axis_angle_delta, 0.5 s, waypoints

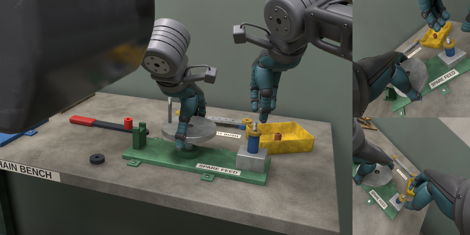R 454 -210 136, 0 0 -100, 95 30 0, 37, tips 15 21 125, 21 73 125, 4 74 125, -12 73 121. L 445 -70 67, -1 1 -100, -100 1 1, 96, tips 15 4 124, 21 -119 114, 3 -118 119, -14 -114 118. Base. Camera -218 -278 383, 87 31 -38, 34 -94 1

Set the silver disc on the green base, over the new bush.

right position: 0.1 0.0 0.0; rotation: 0.81 -0.52 -0.28 0.3; gripper: 3.8; thumb: 0.0 0.0 0.0; index: 0.0 0.0 0.0; middle: 0.0 0.0 0.0; ring: 0.0 0.0 0.0
left position: 0.3 -0.1 -0.8; rotation: -0.79 -0.22 0.57 0.6; gripper: 9.2; thumb: -0.1 -4.1 -0.1; index: -0.2 1.1 0.4; middle: 0.1 1.9 0.3; ring: 0.3 0.9 0.3
base: 0.0 0.0 0.0
